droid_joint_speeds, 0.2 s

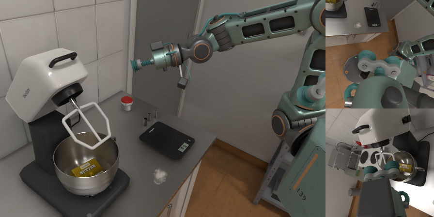R joints 170 -9 -40 124 -39 17 22, 557 -387 471, 94 -7 -34, -24 -82 -51, 40. L joints 144 26 106 95 57 -57 146, 314 -29 615, -7 -68 -73, -89 -29 35, 40. Torso joints 770. Camera 645 247 785, -24 -78 -57, -97 21 12

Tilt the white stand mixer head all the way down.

[-0.25, -0.54, 0.06, -0.52, 0.46, 0.06, 0.45, 0.00, 0.01, -0.02, -0.01, -0.03, 0.00, 0.00, -0.01, 0.00, -0.003]
